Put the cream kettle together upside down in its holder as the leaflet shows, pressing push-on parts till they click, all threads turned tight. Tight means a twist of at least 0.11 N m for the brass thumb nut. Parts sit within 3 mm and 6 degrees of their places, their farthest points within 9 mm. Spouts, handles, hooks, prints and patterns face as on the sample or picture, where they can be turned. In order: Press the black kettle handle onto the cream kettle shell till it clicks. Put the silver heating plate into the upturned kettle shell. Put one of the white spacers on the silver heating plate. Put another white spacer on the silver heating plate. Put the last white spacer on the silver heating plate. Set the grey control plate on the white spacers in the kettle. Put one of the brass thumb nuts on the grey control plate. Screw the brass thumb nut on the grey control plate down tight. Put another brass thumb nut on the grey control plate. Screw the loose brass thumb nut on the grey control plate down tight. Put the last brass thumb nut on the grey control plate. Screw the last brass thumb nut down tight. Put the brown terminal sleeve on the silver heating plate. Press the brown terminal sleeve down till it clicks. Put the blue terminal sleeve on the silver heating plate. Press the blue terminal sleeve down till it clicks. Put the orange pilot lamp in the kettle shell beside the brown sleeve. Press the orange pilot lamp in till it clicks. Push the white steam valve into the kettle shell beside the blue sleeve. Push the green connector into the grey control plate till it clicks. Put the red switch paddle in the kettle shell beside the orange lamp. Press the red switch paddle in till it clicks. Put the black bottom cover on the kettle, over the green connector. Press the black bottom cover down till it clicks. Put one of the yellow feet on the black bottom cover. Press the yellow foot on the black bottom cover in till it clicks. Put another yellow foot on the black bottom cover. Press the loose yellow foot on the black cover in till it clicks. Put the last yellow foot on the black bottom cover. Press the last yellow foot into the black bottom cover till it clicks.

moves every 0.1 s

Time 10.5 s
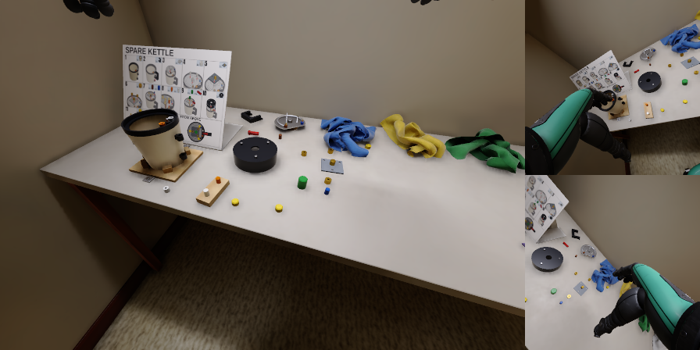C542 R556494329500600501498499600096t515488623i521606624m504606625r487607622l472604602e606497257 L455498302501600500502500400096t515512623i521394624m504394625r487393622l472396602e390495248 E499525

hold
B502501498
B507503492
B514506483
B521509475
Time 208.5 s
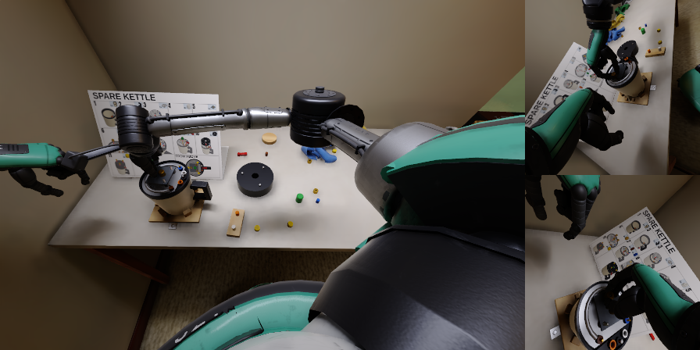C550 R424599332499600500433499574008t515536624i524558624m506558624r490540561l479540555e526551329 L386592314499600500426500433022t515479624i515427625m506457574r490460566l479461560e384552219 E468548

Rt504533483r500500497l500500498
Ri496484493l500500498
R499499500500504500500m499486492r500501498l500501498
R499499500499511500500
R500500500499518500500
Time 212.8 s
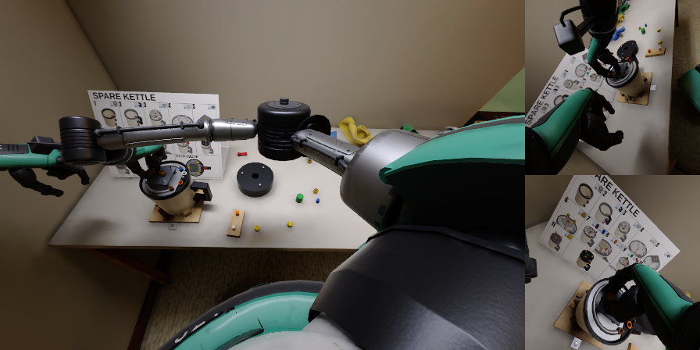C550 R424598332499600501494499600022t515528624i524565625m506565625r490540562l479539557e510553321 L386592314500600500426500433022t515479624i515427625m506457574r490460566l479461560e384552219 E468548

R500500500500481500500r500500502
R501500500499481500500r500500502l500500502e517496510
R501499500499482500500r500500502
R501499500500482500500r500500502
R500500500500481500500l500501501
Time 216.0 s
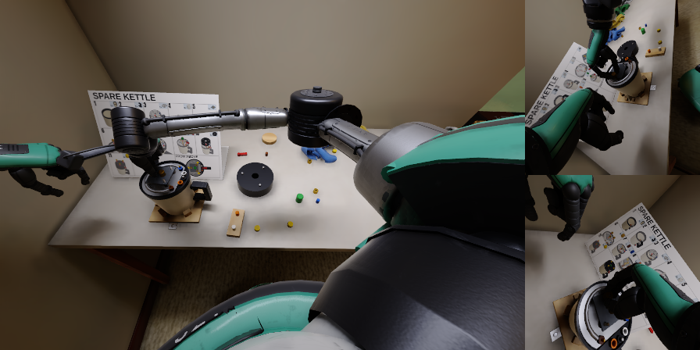C550 R424598333500600501441499581007t516535624i526558625m508556625r491540558l479539553e525551329 L386592314499600500426500433022t515479624i515427625m506457574r490460566l479461560e384552219 E468548

R499500499499521500500t503531485i496485494l500501498
R498500499499521500500t502530487i495488495m497487493r499501499
R498500499500521500500t503527489i495489496m496488494
R499500499500521500500t504524490i496490496m497489494r499501499l500501499
R500500500500521500500t506523491r500502499
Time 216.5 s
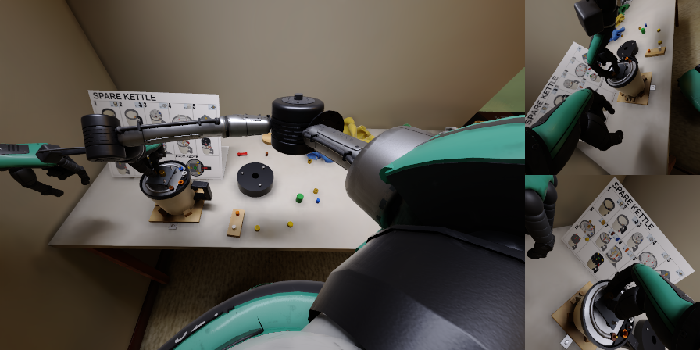C550 R424598333500600501474499597007t512535623i524558625m506557625r490542556l478541551e517552325 L386593314499600500426500433022t515479624i515427625m506457574r490460566l479461560e384552220 E468548

R501500500500521500500t507522491m500488494l500501500e483499492
R500499500500520500500t508526489i497488495m499486493l500501500
R500499500500517500500t508527488i497487495
R500499500500513500500t508529487i497486494m500485492
R501499500500509500500t508530486
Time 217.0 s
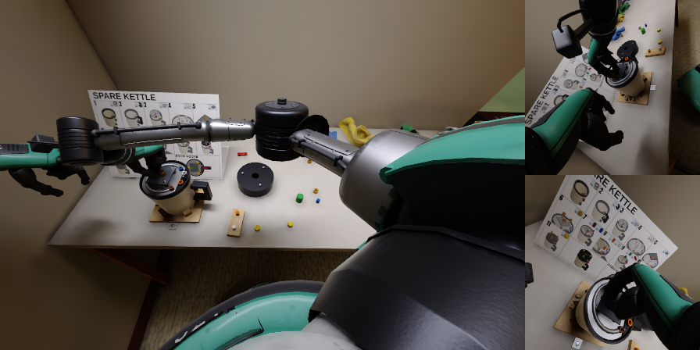C550 R424598333500600501504499600008t513535624i524559625m507556625r490543556l478542551e509552321 L386592314499600500426500433022t515479624i515427625m506457574r490460566l479461560e384552219 E468548

R500499500500507500500
R499500499499506500500t507529487
R498500499499506500500t506527488i497487495m495486493
R498500499500509501500t506526489i497488495m495487493
R499500499500515500500t507524490
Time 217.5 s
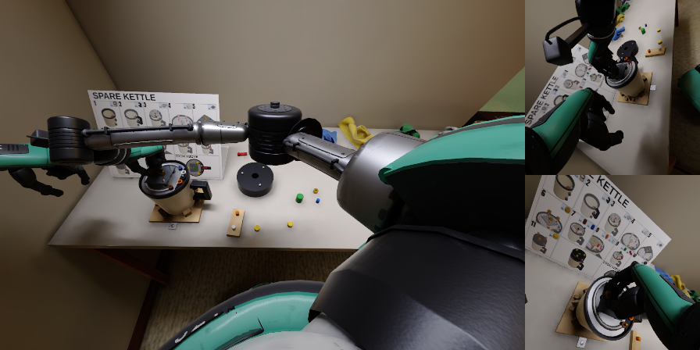C550 R424598333499600500519500598004t513537623i524560625m505550622r490543556l478542551e506553318 L386592314499600500426500433022t515479624i515427625m506457574r490460566l479461560e384552220 E468548

R500500500500514500500i497486494m500496498
R500500500500508500500t509524490i497484494
Rt509526488i497484493m500496498
hold
hold
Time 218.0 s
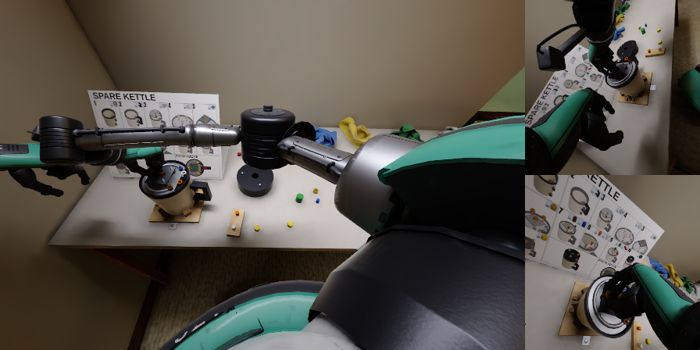C550 R424598332499600500529500596003t513538623i525560625m505551623r490543556l478542551e502553316 L386592314499600500426500433022t515479624i515427625m506457574r490460566l479461560e384552220 E468548

hold
Rt510526488i496482493
Rt505513495i497491497m500497499
R500499500t499500500i499500500m500499500
Rt500499500i499501500m500501500
Rt500499500i500502500m500502500
Rt501499500i500502500m500503500
Rt501498500i500503500m500503500
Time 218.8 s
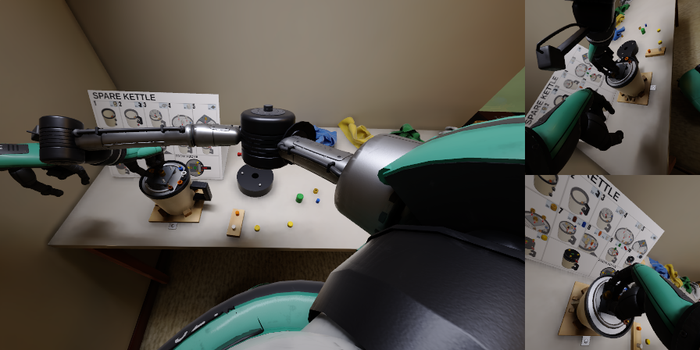C550 R424598332499600500529500596008t512535623i525563625m505553623r490543556l478542551e503553316 L386592314499600500426500433022t515479624i515427625m506457574r490460566l479461560e384552219 E468548

Rt502494500i500505500m500511501r500498504l500499503
Rt502494501i499503500m501513502
Rt503495501i499501500m501513502r500498507l501498506
Rt502498501i499499500m501504501l500499503
R501499500500499500500r500500504l500500503
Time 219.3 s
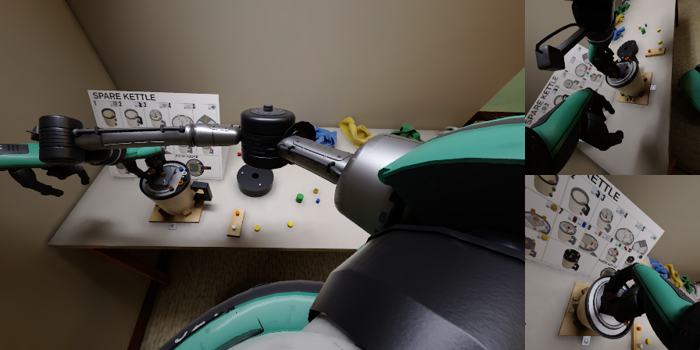C550 R424598332499600500529500596024t515528624i524566625m506568625r490541563l478540556e503553316 L386592314499600500426500433022t515479624i515427625m506457574r490460566l479461560e384552219 E468548

R501499500500493500500m500498500r500500502l500500502
R500500500500486500500r500500502
R500500500500482500500e514497511
R500500500500481500500r500500501l501500501
R501500500500481500500
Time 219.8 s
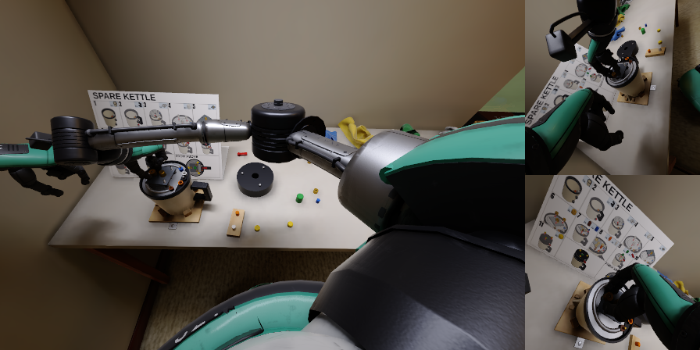C550 R424598332499600501506499600023t515528624i524565625m506566625r490541565l478540558e508552320 L386592314500600500426500433022t515479624i515427625m506457574r490460566l479461560e384552219 E468548

R501500500500481500500
R500499500500481500500l500499501
R500499500500481500500
R500500500500481500500
R500500500500481500500e517496509
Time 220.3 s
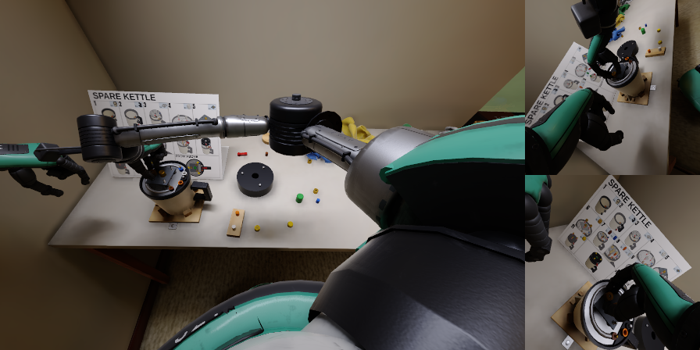C550 R424598333500600501472499596023t515528624i524565625m506566625r490541566l478539560e516552325 L386592314500600500426500433022t515479624i515427625m506457574r490460566l479461560e384552219 E468548

R500500500499481500500
R501500501500481500500
R501500500500483500500
R500500500500485500500
R500499500499487501500
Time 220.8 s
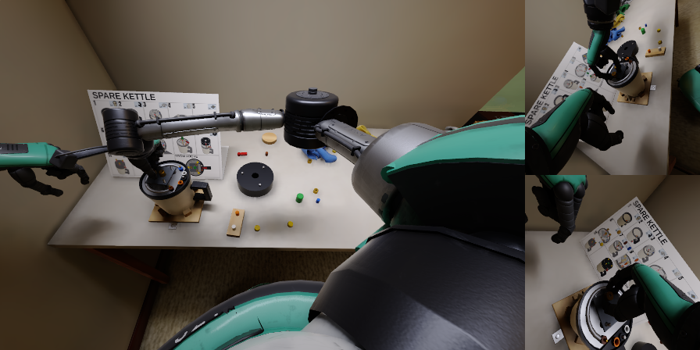C550 R424598332500600501443499582023t515528624i524565625m506566625r490541566l478539560e523551328 L386592314499600500426500433022t515479624i515427625m506457574r490460566l479461560e384552219 E468548

R500500500499489500500
R500500500500492500500
R500499500500495500500
hold
R500500500500499500500
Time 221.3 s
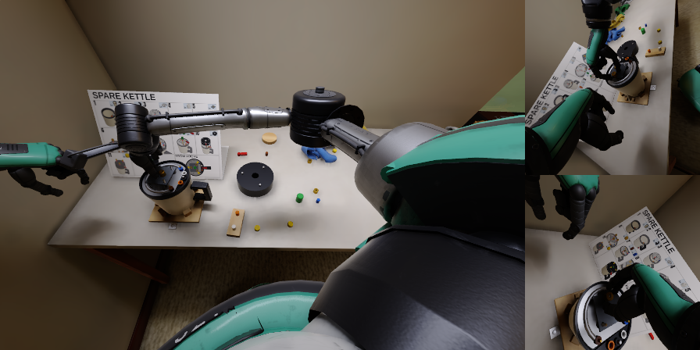C550 R424598333500600500433500574023t515528624i524565625m506566625r490541566l478539560e526551329 L386592314499600500426500433022t515479624i515427625m506457574r490460566l479461560e384552219 E468548

R500500500
hold
Rt500503500i500498500m500498500
Rt500505500i500496500m500496500
Rt500505500i500496500
Rt500505500i500495500m500496500
Rt500500499i500495500m500496500
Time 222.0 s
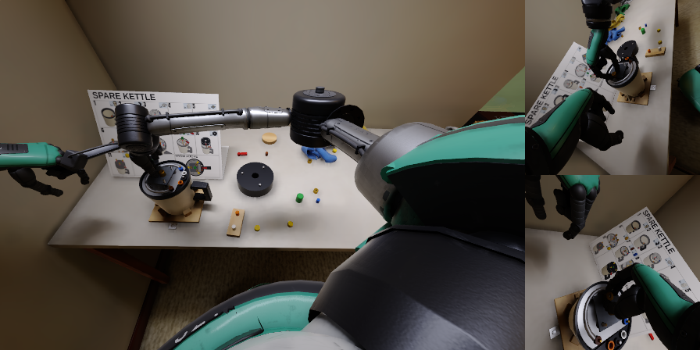C550 R424598333500600500433500574014t515532625i524561625m506562625r490541566l478539560e526551329 L386592314499600500426500433022t515479624i515427625m506457574r490460566l479461560e384552219 E468548

Rm500496500
Rt500508498i499497499m500499499
Rt502522493i498492496m500494496r500500498l501501498
Rt503524492i498491496m500493496r500500497
R500500500500500501500t503523492i498489496m499492497l501500497
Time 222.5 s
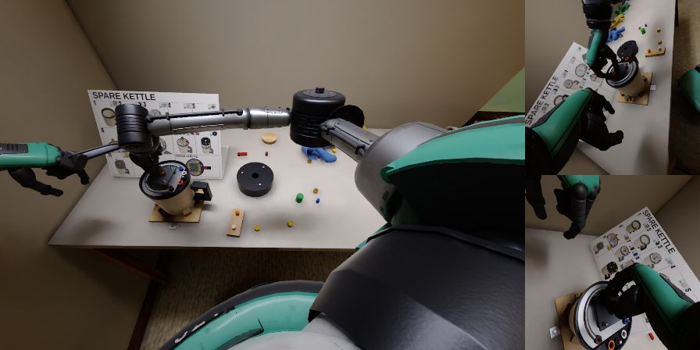C550 R424598333500600500433500574009t514535624i524560625m506558624r490541564l479540558e526551329 L386592314499600500426500433022t515479624i515427625m506457574r490460566l479461560e384552220 E468548

Rt504525490i498487495m499491496r500500497l500500498
Rt504527489i498486495m499490495r500500497l500500498
Rt505530486i497485494m500488494r500500497l500500498
R500500501500501500500t506534483i496483493m500485493r500500497l501501498
R500500501500508500500l500501498
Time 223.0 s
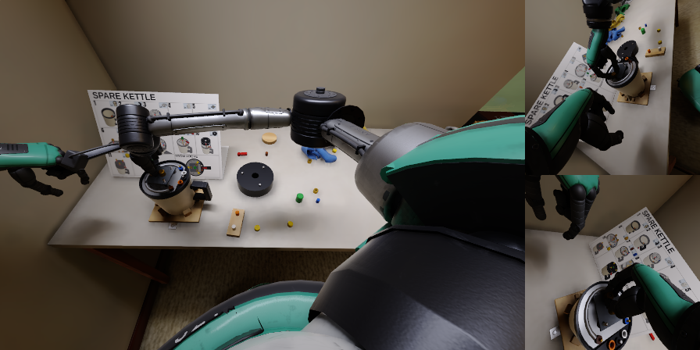C550 R424598333499600500434499575008t514536624i523559625m506558624r490540559l479540554e526551329 L386592314499600500426500433022t515479624i515427625m506457574r490460566l479461560e384552219 E468548

R500500500500516500500m499485492r500501497l500501498e488497497
R499500500499520500500i497482492l500500498
R499500501500521500500
R500500500500521499500t510533484i498483493r499501499l500501498
R500500500500521499500
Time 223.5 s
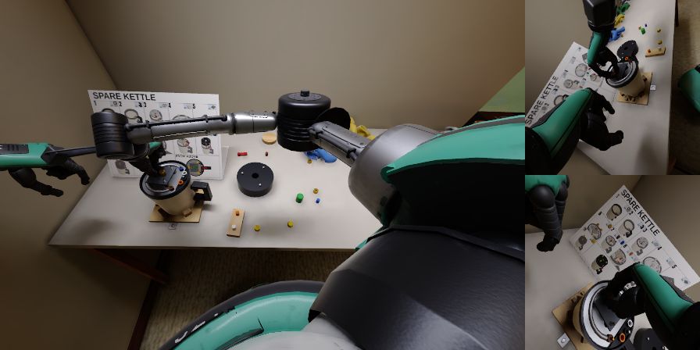C550 R424598333499600500464500593007t510536623i524557625m505559624r490542557l478541551e519551326 L386592314499600500426500433022t515479624i515427625m506457574r490460566l479461560e384552220 E468548

R500500500500521500500
R500500500500521500500t512531485i496487494m500486492r500501499
R500500500500520500500t513529486m500488494
R500500500500520500500t513527488m500489494
R499500500500520500500t513526488
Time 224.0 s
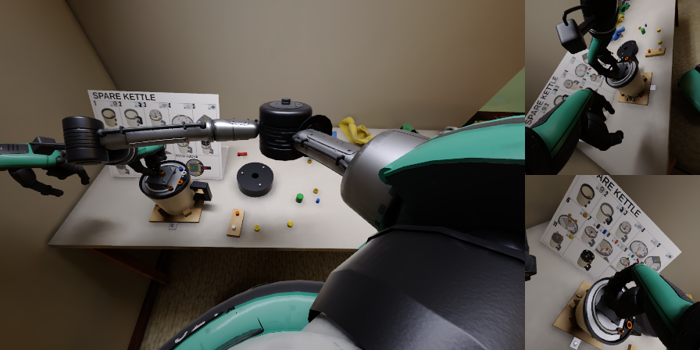C550 R424598333499600500499500600006t510537623i524558625m506558624r490543556l478542551e511553322 L386592314499600500426500433022t515479624i515427625m506457574r490460566l479461560e384552220 E468548

R499500500499520500500t514527488i496485494m499488494e482498490
R500500500499515500500t514527487
R500500500500510500500t515528486i496484493
R500500500500508499500
R500500500500507500500
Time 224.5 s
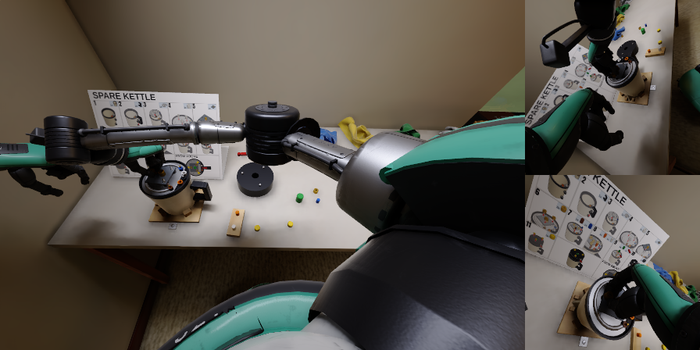C550 R424598332499600500522500598006t510537623i523559625m506557624r490543556l478542551e504552318 L386592314499600500426500433022t515479624i515427625m506457574r490460566l479461560e384552219 E468548

R500500500500507500500t516530485i497482492m499487493
R500500500500507500500t516532484i497481492
Rt516532483i496480491
Rt516531484m501492496
Rt515529485i496480491m501501501
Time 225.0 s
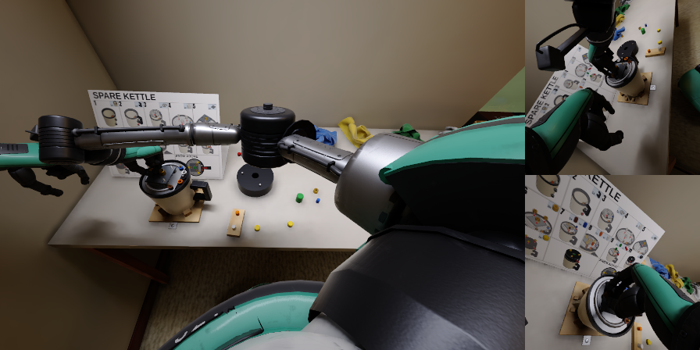C550 R424598332499600500528500596002t514539623i523563626m505548619r490543556l478542551e503553316 L386592314499600500426500433022t515479624i515427625m506457574r490460566l479461560e384552220 E468548

Rt514528486i498479492m501503502
Rt513527486i497477490
Rt512524488i494479491m500503502
Rt509518493i495485495
R500500500t503506498i497495499m500501501
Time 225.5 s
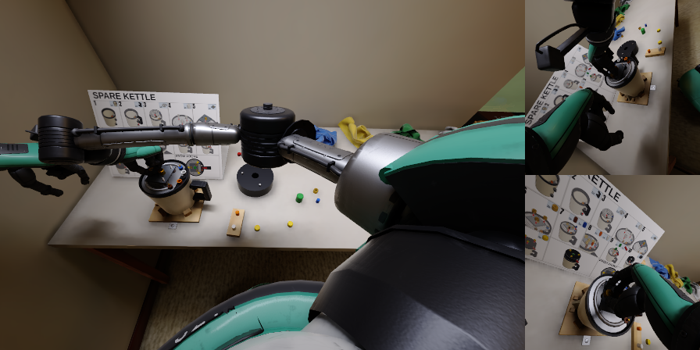C550 R424598332499600500528500596002t515539623i526563626m505549620r490543556l478542551e502553316 L386592314499600500426500433022t515479624i515427625m506457574r490460566l479461560e384552220 E468548

R500500500t499500500i501500500m500501500
R500500500t500499500i501501500
R499499500t501499499i500501499m500503500
Rt501498500i500502500m500504501
R499498500t501493500i499505500m500509503r500499501l500499501
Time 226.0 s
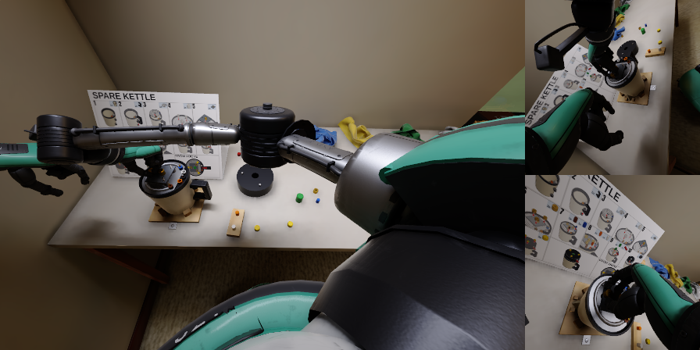C550 R424598332499600500528500596007t515536623i527566626m505550619r490543556l478542551e502553316 L386592314499600500426500433022t515479624i515427625m506457574r490460566l479461560e384552219 E468548

R500495500t500492501i498504500m501514505r500497503
R500492500i498501499m501518506r500498506l501498505
R500489501t500497501i498497500m502517506l501499504e499492502
R500488500i499497500m501507503r500500503e500489503
R500491500m500498500r500500502l501498503
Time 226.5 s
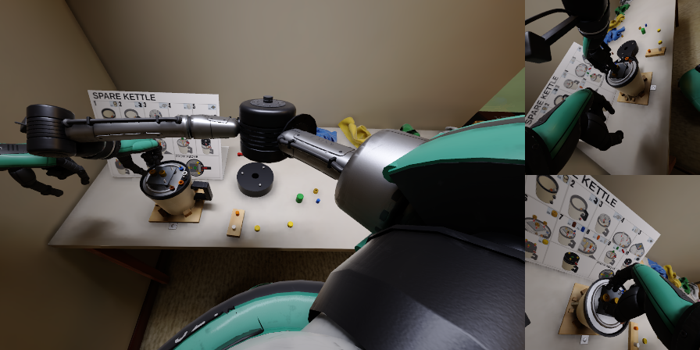C550 R424594332499600500528500596025t515529624i524566626m507570626r490540562l479540555e502550317 L386592314499600500426500433022t515479624i515427625m506457574r490460566l479461560e384552219 E468548

Rr500500502l501499503
Rm499496499r500500502
Rr500500502
Rm500499500r500500502l500500501
Rt500495501i499506501m500496498
Rt500483502i497519502m499485486
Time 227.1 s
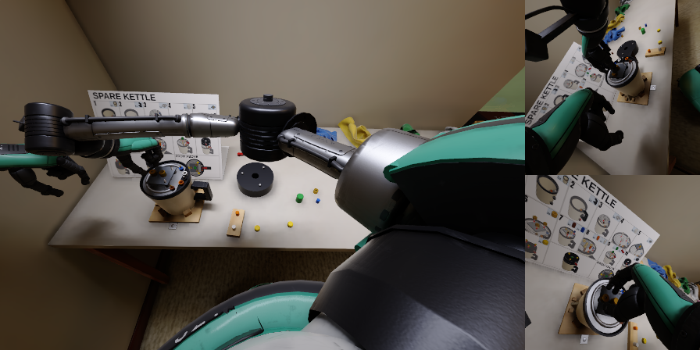C550 R424593332499600500528500596025t515526625i524569626m506563624r490540566l479539559e502549317 L386593314499600500426500433022t515479624i515427625m506457574r490460566l479461560e384552219 E468548

Rt500470501i497532500m499477466
Rt501466498i494532497m500482460l500500501
Rt501475497i494521496m501494469
Rt500487497i495509497m501500485
hold
